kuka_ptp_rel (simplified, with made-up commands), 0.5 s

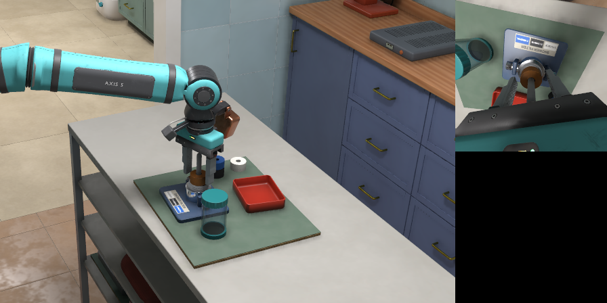R joints -1 8 91 0 80 -39, 742 15 89, 0 0 -100, -64 77 0, 60. Camera 537 -1515 1024, 15 86 -49, 99 -15 4

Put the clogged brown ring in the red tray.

PTP_REL {A1 -0.01, A2 0.05, A3 0.26, A4 -0.01, A5 -0.23, A6 0.01}
GRIP(36.3)
